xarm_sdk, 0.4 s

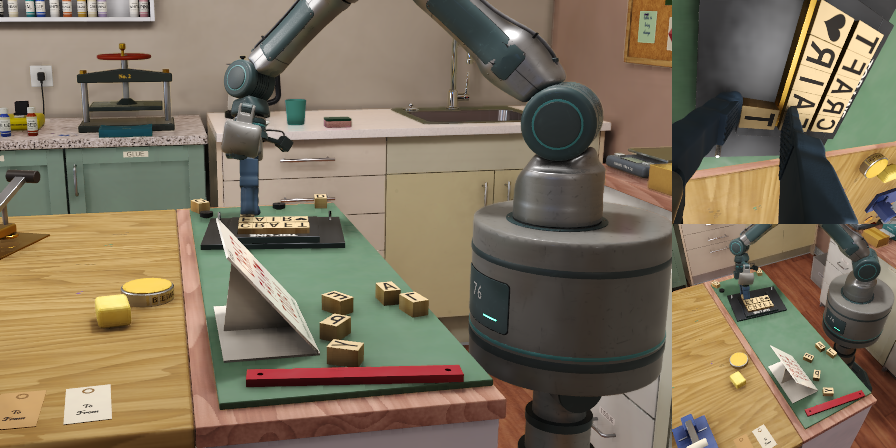R 518 -300 60, 9 32 -94, 22 91 34, 45. Base. Camera 817 1267 429, -28 -93 -24, -96 29 0
arm.set_servo_cartesian([518.3, -300.2, 59.6, 160.4, 0.5, 166.1])
arm.set_gripper_position(424)
base.move(0.0, 0.0, 0.0)

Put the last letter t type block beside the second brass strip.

arm.set_servo_cartesian([517.8, -302.3, 61.8, 160.2, 0.5, 166.1])
arm.set_gripper_position(419)
base.move(0.0, -0.1, 0.0)
